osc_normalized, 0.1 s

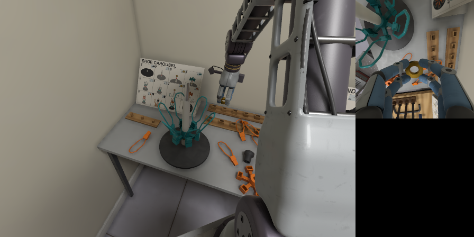R 756 -231 235, 2 -2 -100, 71 -70 3, 19, tips 19 -18 146, 18 16 146, -18 16 145, -18 -17 145. Base. Head -19 44. Camera 252 163 698, 68 -23 -69, -32 -95 0

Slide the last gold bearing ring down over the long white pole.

[-0.001, 0.068, 0.136, 0.000, -0.018, -0.008, 0.93, 0.000, 0.000, 0.000, 0.000, 0.000, 0.000, 0.000, 0.000, 0.000, 0.000, 0.000, 0.000, 0.000, 0.000, 0.000, 0.000, 0.000]
